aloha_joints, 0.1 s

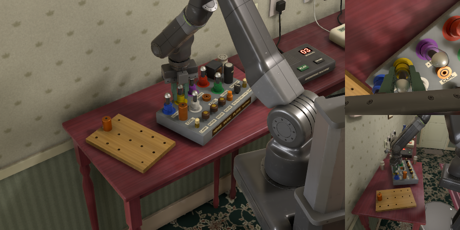R joints -30 47 92 0 41 30, 511 183 872, 0 0 -100, -1 -100 0, 26. Torso joints 494. Camera -954 607 2025, 75 -20 -63, -28 -96 -3
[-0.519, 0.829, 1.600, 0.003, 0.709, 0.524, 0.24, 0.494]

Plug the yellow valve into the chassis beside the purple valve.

[-0.520, 0.829, 1.599, 0.001, 0.711, 0.526, 0.35, 0.494]
